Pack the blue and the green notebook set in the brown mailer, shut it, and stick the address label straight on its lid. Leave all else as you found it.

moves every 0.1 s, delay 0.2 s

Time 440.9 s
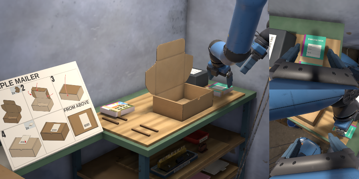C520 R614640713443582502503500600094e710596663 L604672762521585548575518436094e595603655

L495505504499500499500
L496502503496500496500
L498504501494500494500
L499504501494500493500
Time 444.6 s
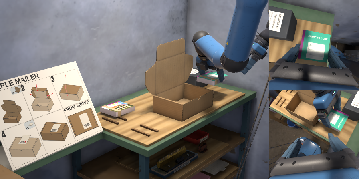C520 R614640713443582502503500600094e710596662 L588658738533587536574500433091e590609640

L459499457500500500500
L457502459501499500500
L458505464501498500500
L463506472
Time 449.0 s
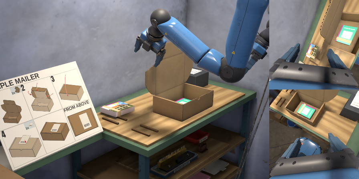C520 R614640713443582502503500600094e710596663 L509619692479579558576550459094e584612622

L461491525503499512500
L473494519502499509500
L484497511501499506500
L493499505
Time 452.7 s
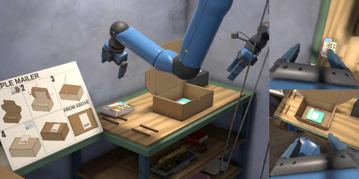C520 R598640691444582510517500599094e687596628 L476636699485582555567549445094e544607617

L509545495490500490500
L506532496493500493500
L504518498496500496500
L502508499498500498500
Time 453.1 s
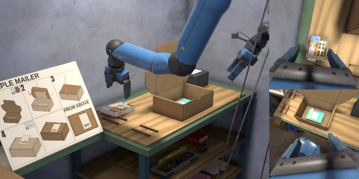C520 R598640691444582510517500599094e687596628 L482663697504592539574523437094e540605621

hold
hold
hold
L499506499
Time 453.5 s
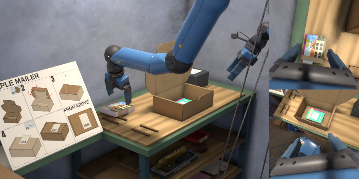C520 R598640691444582510517500599094e687596628 L483668696508593535575518436094e538604622

L498513498
L498517498
L498517498
L496512501499500500500
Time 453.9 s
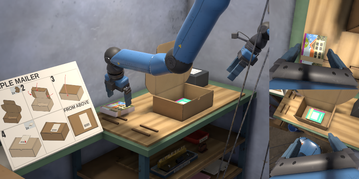C520 R598640691444582510517500599094e687596628 L483671696508593535575518436094e538604623

L495505503499500499500
L496502503497500496500
L497503501494499494500
L498504501493499493500
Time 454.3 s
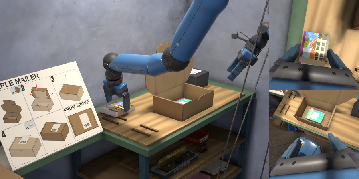C520 R598640691444582510517500599094e687596628 L482676696509594534575516436094e535602625

L499505501494499493500
L499506500496500495500
L500507499498500498500
L500504499
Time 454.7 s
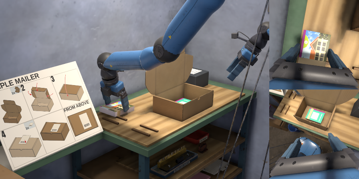C520 R598640691444582510517500599094e687596628 L481678696518595526577503436094e527595632

hold
hold
L500500500500500500460
L500500500500500500460
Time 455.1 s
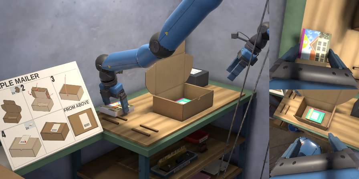C520 R598640691444582510517500599094e687596628 L481680696520595524577500436094e524593634

L500500500500500500460
hold
L500500500500500500490
L500500500500500500490
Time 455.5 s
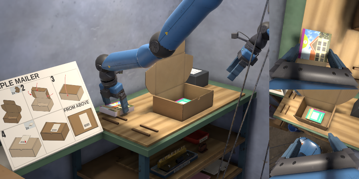C520 R598640691444582510517500599094e687596628 L481680696520595524577500436092e524593634

L500499500500500500490
L500495500
L500490500
L500483500
L501478500
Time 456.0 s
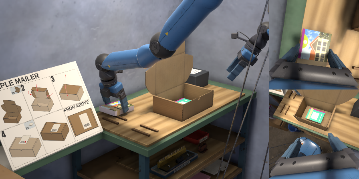C520 R598640691444582510517500599094e687596628 L480679696520595524577500436091e525593633

L500480500
L501487500
L500493500
hold
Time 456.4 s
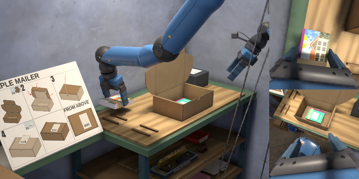C520 R598640691444582510517500599094e686596628 L481671696520595524577500436091e527596631

hold
hold
R498500505500499501486 L504498495501499499500
R495500512500498501500 L510496489501498499500
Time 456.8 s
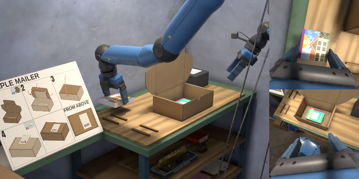C520 R598640691444582510517500599094e686596628 L480670696520595524577500436091e528596631

R491500523500496502500 L518494479500497499500
R487500533500493503500 L526492471500496498500
R484500543500491505500 L533491463499496497500
R482500549499489507500 L538491459498496498500
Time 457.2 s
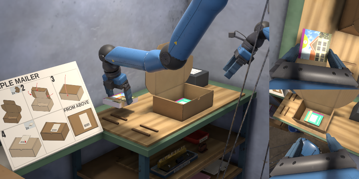C520 R595640697442581508514500599080e678600629 L485668691520595526579500438091e533601625

R482500552499488507500 L542490459498496498500
R483500553499488507500 L545489462498497498500
R483500552499489508500 L548486472500497498500
R482499552499489509500 L551483486503498498500
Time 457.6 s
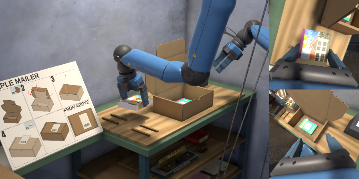C520 R586640720433574496495502600080e658611647 L503664672521594525583497444091e551610609

R482499551499488509500 L550483508505500498500
R482499551499488509500 L548486527506502499500
R479500551499489509500 L545491538504504499500
R476500549499490509500 L542496542503506499500
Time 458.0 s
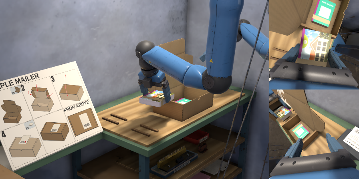C520 R578640743426564481477502597080e647612675 L525657670522593530584498446091e567613597

R471499540498491510500 L537500542502506500500
R467499531497493511500 L533502540501506500500
R464499517496495511500 L530503539501505500500
R461498502495496511500 L527504537500505500500
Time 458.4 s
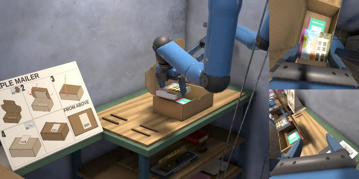C520 R569640761421553469463500593080e638604703 L540656686524592531580500440091e566613599

R467499492495497509500 L521504530500504500500
R479500491496498505500 L514502521501503500500
R489500493498499503500 L508501511
hold
